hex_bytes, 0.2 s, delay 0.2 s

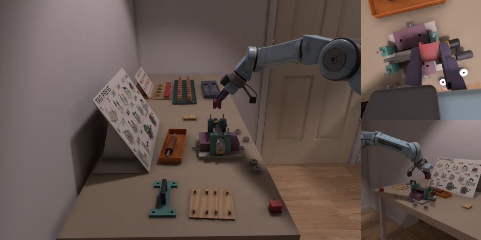R 132 348 941, -61 79 5, 10 1 100, 24. Base. Camera 529, -1 41 91, 100 3 0

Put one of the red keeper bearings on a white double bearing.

78080D8947F88107E8FE7800800800
